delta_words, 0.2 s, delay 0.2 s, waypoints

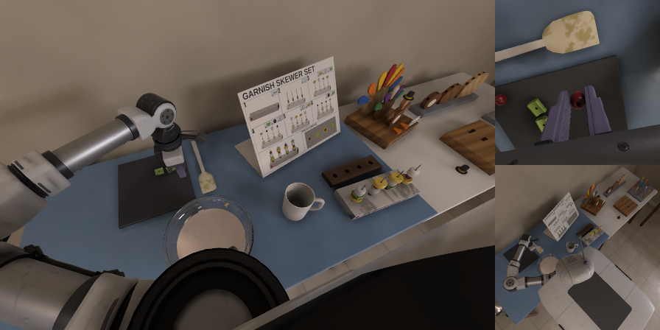R -206 508 375, -1 100 0, 34 0 -94, 19. Base. Head -22 52. Camera 606, 0 79 62, 100 0 0

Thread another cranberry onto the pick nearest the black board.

R right 63 up 12 near 4 tipaway 0 close 2 B499500500
